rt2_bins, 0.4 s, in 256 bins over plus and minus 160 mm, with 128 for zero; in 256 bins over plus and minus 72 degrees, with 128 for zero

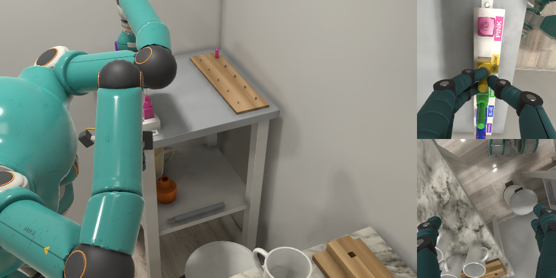R 331 -184 191, 0 0 -100, 0 100 0, 126, tips 0 -75 146, 12 74 147, -12 74 147. L 273 354 118, 0 0 -100, -91 -42 0, 0, tips 0 9 146, 12 -6 146, -12 -11 147. Base. Camera 467 -889 847, 1 80 -60, 100 0 2

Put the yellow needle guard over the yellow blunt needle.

0 128 128 128 128 128 128 0 128 128 128 128 128 128 128 128 128 128 128 128 128 128 128 220 128 133 128 128 120 128 128 122 128 128 128 128
